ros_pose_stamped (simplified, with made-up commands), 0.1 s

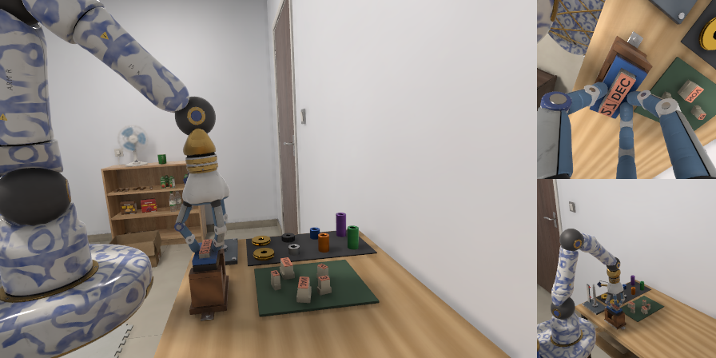R 379 -23 117, 4 0 -100, 100 -6 4, 21, tips 0 -36 147, 8 5 147, -9 5 146. Base. Camera 413 -584 340, 15 97 -18, 99 -16 -6
pose: {position: {x: 0.3790, y: -0.0233, z: 0.1169}, orientation: {x: 0.726, y: 0.687, z: 0.015, w: 0.016}}
gripper: {position: 0.0212}
thumb: {thumb_x: 0.0000, thumb_y: -0.0361, thumb_z: 0.1467}
index: {index_x: 0.0082, index_y: 0.0050, index_z: 0.1468}
middle: {middle_x: -0.0087, middle_y: 0.0050, middle_z: 0.1464}
base: {forward: 0.0000, left: 0.0000, turn_left: 0.000}

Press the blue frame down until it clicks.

pose: {position: {x: 0.3792, y: -0.0232, z: 0.1106}, orientation: {x: 0.727, y: 0.687, z: 0.015, w: 0.017}}
gripper: {position: 0.0211}
thumb: {thumb_x: 0.0000, thumb_y: -0.0357, thumb_z: 0.1467}
index: {index_x: 0.0083, index_y: 0.0052, index_z: 0.1465}
middle: {middle_x: -0.0092, middle_y: 0.0053, middle_z: 0.1464}
base: {forward: -0.0001, left: 0.0000, turn_left: 0.000}
